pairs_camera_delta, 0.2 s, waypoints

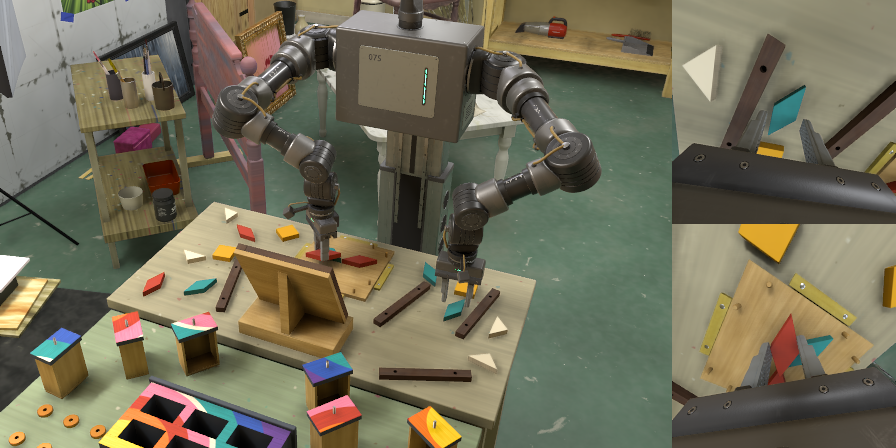R -39 74 1842, 0 83 55, -37 -51 77, 36. L 298 185 1699, -1 84 55, -94 -19 28, 47. Base. Camera 1948, 1 -84 -55

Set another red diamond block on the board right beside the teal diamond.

R: position x=+0 y=+4 z=+2 grip=-4 | L: position x=+0 y=+0 z=+0
